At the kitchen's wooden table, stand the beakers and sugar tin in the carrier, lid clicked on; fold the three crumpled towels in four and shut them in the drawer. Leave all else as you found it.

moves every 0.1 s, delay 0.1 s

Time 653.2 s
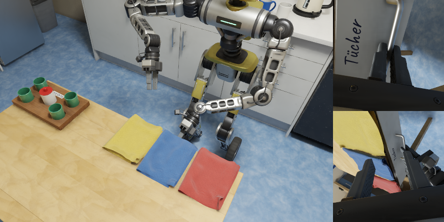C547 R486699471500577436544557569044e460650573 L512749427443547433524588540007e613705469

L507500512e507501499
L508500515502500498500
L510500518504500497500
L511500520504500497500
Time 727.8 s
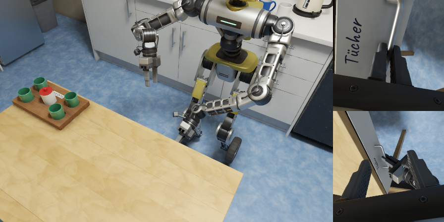C547 R485696477505591459549534580055e467676564 L510749423443546432524588540007e601685450

L497500497
L497500497
L497500497
L497500497
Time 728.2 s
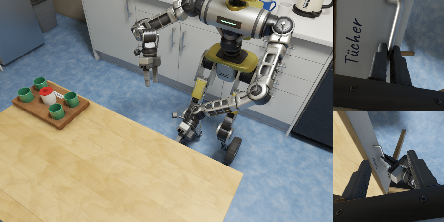C547 R485696477505591458549534580055e467676564 L509749422443546432524588540007e600684450

L497500497
L497500497
L497500497
L497500496
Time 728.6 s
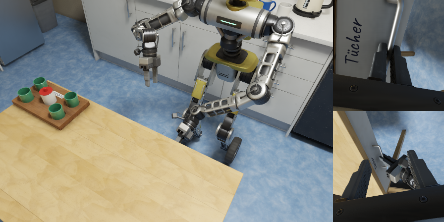C547 R485696477505591458549534580055e467676564 L508749421443546432524588540007e600684450

L500501500500500500500
L499500500
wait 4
L500500500
hold
hold
hold
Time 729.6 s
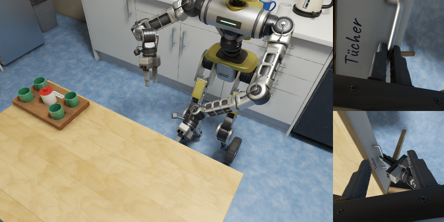C547 R485696477505591459549534580055e467676564 L508749421443546432524588540007e600684450

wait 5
L500500500500500500525
hold
hold
hold
L502499502
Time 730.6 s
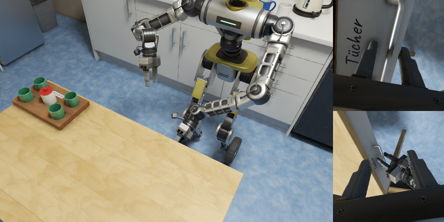C547 R485696477505591459549534580055e467676564 L508749421443546432524588540032e600684450

L505497506
L508493510
L511490514
L514487517500500500522
